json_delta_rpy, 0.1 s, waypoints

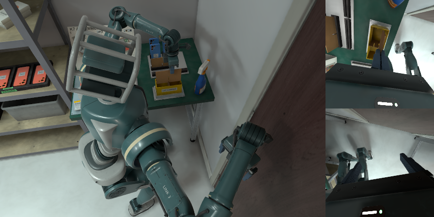R 277 -419 994, 0 0 -100, 0 -100 0, 110. L 403 151 913, 0 0 -100, -41 -91 0, 1. Base. Camera -73 -538 1739, 30 50 -81, 84 -54 -3

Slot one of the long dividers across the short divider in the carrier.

{"right": {"position": {"x": 0.0, "y": -0.1, "z": -0.1}}, "left": {"position": {"x": -0.1, "y": 0.1, "z": -14.5}, "rotation": {"roll": -0.1, "pitch": 0.0, "yaw": 0.1}, "grip": 0.00}, "base": {"forward": -0.4, "left": -0.2, "turn_left": 0.0}}
